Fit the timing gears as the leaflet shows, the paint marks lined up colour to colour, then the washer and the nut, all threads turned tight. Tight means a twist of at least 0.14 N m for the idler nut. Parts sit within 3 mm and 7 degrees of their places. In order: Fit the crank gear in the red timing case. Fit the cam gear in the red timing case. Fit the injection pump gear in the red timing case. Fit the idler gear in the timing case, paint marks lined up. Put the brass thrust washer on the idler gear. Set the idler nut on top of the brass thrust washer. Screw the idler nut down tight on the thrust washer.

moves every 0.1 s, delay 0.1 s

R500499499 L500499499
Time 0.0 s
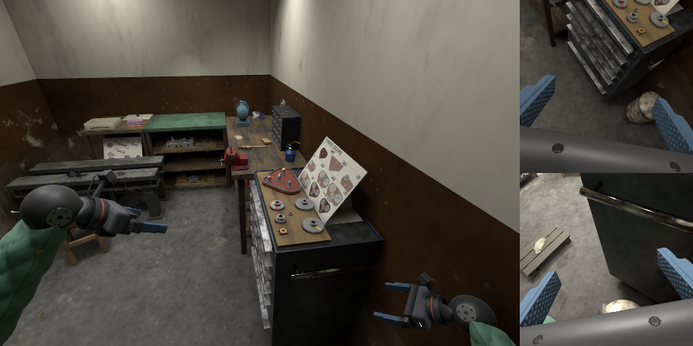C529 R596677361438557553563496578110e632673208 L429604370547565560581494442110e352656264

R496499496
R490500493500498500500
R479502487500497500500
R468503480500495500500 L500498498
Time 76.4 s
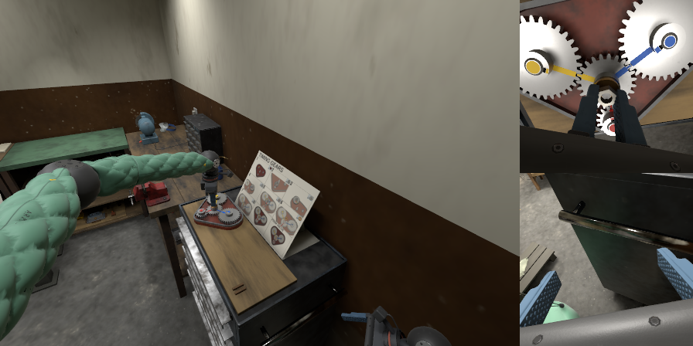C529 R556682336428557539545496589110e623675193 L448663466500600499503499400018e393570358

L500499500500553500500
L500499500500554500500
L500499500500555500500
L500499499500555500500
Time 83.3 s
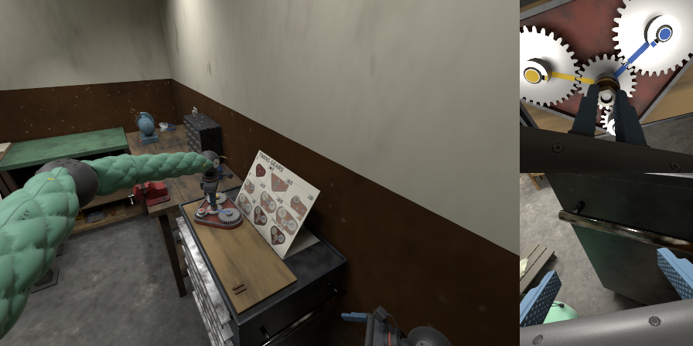C529 R556682336428557539545496589110e623675193 L448663466500600500490500400018e392569358

L500498499500556499500
L500498499500556500500
L500498499500556500500
L500498499500556499500e510504502
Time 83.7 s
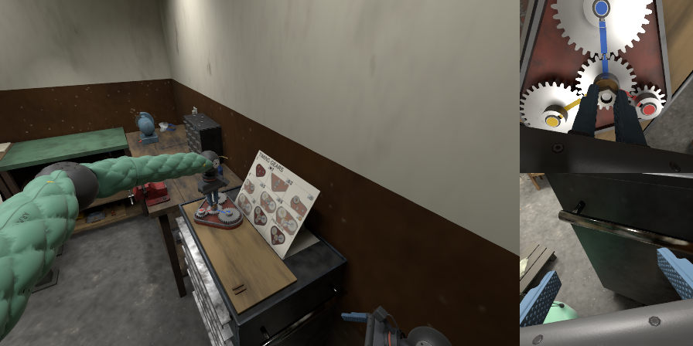C529 R556682336428557539545496589110e623675193 L448663466500600500422500437018e392571357

L500498498500555500500
L500498498500545500500
L500498498500534500500
L500498498500520500500
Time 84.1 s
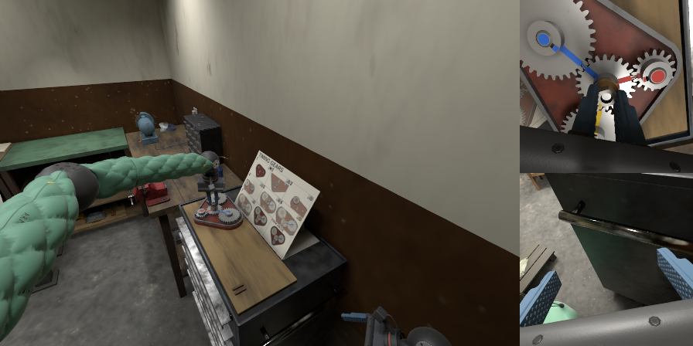C529 R556682336428557539545496589110e623675192 L448663466500600500401500511018e392571357

hold
hold
hold
L499498499500499500511
L499498499500498500500
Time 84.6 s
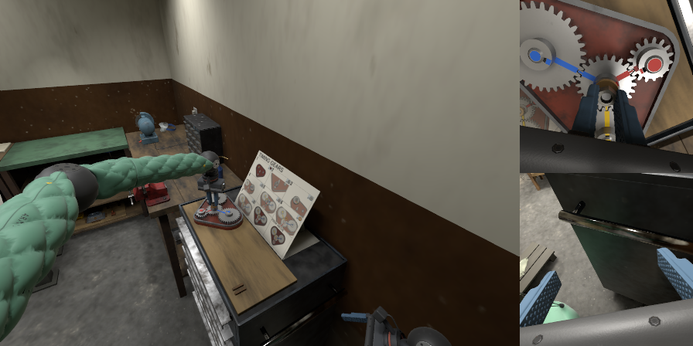C529 R556682336428557539545496589110e623675192 L448663466500600500403500523018e392571357

L499498499500497500500
L500498498500495500500
L500498498500486500500
L500498498500475500500
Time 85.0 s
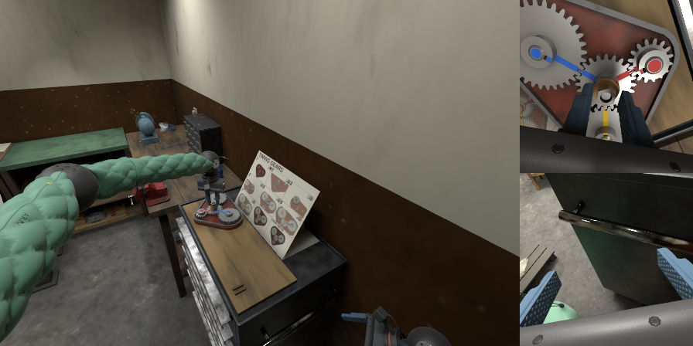C529 R556682336428557539545496589110e622675193 L448663466500600500402500519029e392572357

L499498499500461500500
L499499499500451500500
L499499499500445500500
L500498498500444500500
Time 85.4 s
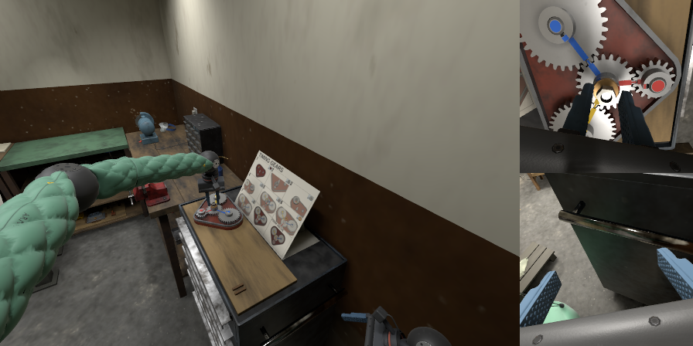C529 R556682336428557539545496589110e623675193 L448663466500600499408500460029e392572357

L500498498501444500500e510501504
L500498498501444500500
L499498499500443500500
L499498499500443500500
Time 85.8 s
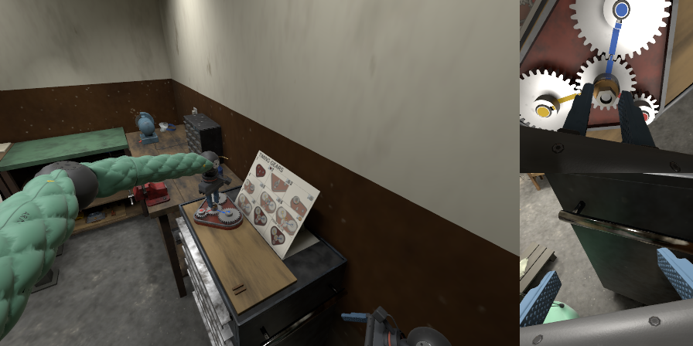C529 R556682336428557539545496589110e623675193 L448663466500600500455500411029e392570357

L499498499500444500500
L500498499500444500500e512501504
L500498499500444500500
L500497498500444500500
